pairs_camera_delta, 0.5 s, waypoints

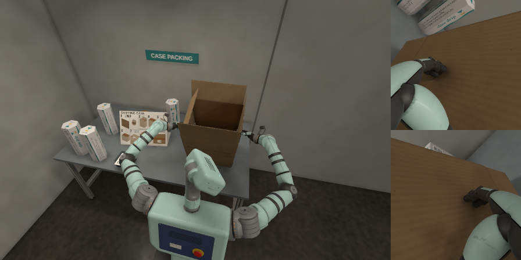R 283 14 1202, -96 -20 19, 21 -8 98, 81, tips 13 -31 89, 21 107 92, 3 112 90. L -51 -34 1261, 98 8 -17, -18 9 -98, 81, tips 14 31 89, 19 -109 91, 3 -112 90. Base. Camera 1157, 0 -77 -64

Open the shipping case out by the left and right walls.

R: position x=-2 y=+19 z=+4 rotation rx=-14.3 ry=-2.6 rz=+12.3 thumb thumb_x=-1 thumb_y=+1 thumb_z=+1 index index_x=-3 index_y=-1 index_z=+1 middle middle_x=+1 middle_y=-5 middle_z=+3 | L: position x=+3 y=+18 z=+4 rotation rx=-18.2 ry=-2.3 rz=-6.0 thumb thumb_x=+0 thumb_y=-1 thumb_z=+1 index index_x=-1 index_y=-1 index_z=-1 middle middle_x=+1 middle_y=+4 middle_z=+3 | base forward=+0 left=+0 turn_left=+0.0
